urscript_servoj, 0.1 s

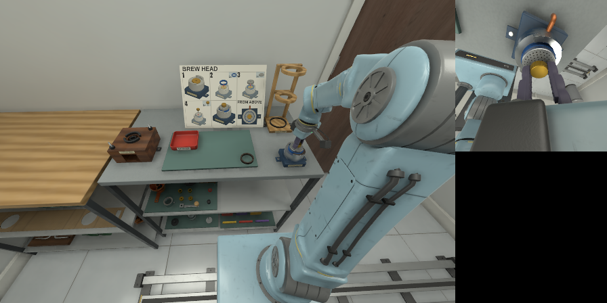R joints 13 8 -3 115 -17 66 -69, 433 -106 98, 1 0 -100, 56 -83 0, 24. Torso joints 349. Base. Camera 20 181 516, 68 -3 -73, -4 -100 0
servoj([0.2296, 0.1415, -0.0567, 2.0130, -0.2991, 1.1526, -1.2083])
rq_move(170)
set_torso([0.349])
set_base([0.000, 0.000, 0.0000])

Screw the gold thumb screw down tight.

servoj([0.1843, 0.1538, -0.1006, 1.9976, -0.2905, 1.1607, -0.7735])
rq_move(254)
